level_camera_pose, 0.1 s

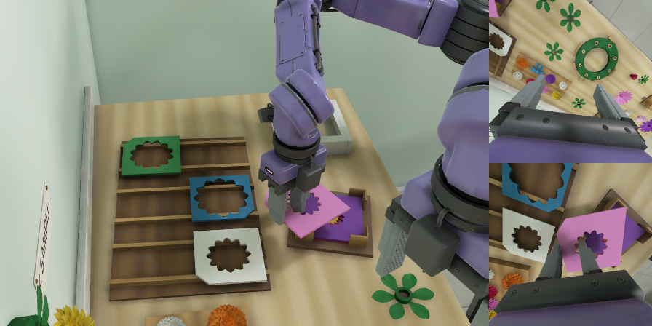R 96 669 660, 0 100 0, 79 0 61, 34. L 187 433 316, 0 100 0, 55 0 -84, 94. Base. Camera 747, 3 66 75, 100 -4 0
R524667415500600500579500561034 L547608329500600500555500416094 B500500500

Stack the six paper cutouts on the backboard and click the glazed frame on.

R535668416500600500549500587032
